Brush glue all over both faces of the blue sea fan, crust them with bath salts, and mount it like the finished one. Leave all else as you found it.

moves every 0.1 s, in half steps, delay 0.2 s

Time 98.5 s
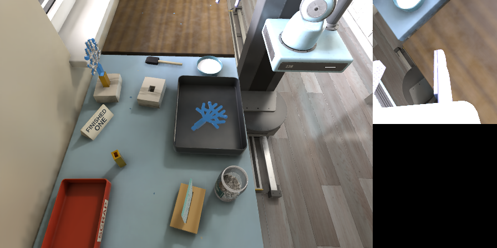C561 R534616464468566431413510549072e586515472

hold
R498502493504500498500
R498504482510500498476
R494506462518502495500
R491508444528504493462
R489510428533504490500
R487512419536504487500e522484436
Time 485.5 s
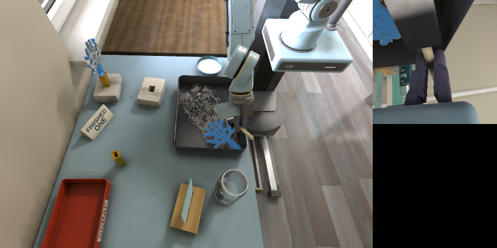C561 R547640326514585450597498524008e543555422

R499502486497506500500
R501500484497508500500
R496502486497508500500
R498500485497508500500
R498500485497508500500
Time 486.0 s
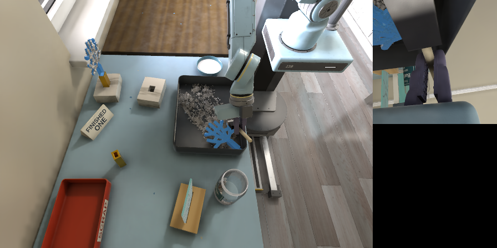C561 R546641324512584447598498519009e543555420

R498500485497508500500
R499500486497508500500
R499500486497508500500
R496500486497508500500
R496502486499506499500
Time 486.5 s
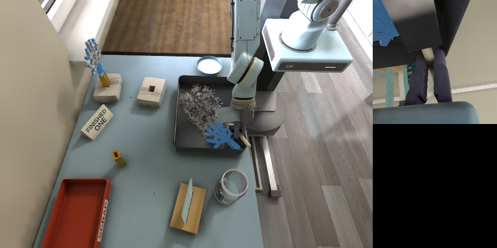C561 R546641320508582444599499512009e546553416

R498500487496506499500
R500500492497504500500
hold
R500494500
R499490504
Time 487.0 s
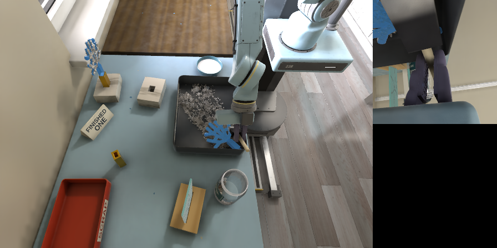C561 R546641316505581442600498507008e548552413

R499486504
R500488503
R500492503
hold
hold
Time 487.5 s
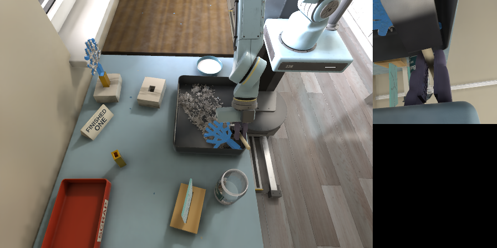C561 R546638317505581442600498507008e549551414

hold
hold
hold
hold
R497492500503502500500
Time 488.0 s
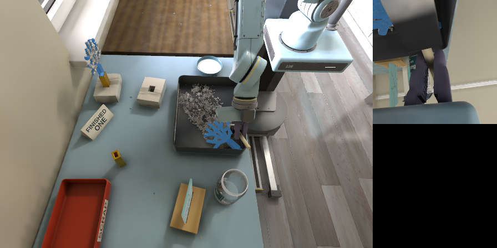C561 R546638317505581442600498507008e548551414

R495484506504500501500
R487476518509494502500
R475474534513488503500
R462476557514478505500
R451482577516470503500
